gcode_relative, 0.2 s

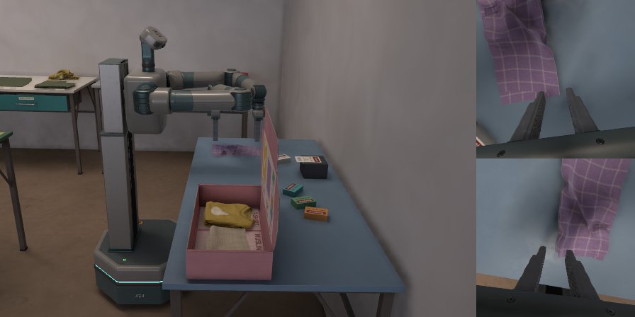R 389 67 66, 0 0 -100, 2 -100 0, 36. L 616 79 59, 0 -1 -100, -3 100 -1, 39. Base. Camera 405 -2135 752, 5 94 -34, 100 -4 3

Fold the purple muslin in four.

T1 G91 G1 X0.9 Y-2.6 Z-12.9
T2 G91 G1 X-1.3 Y-1.4 Z-13.5
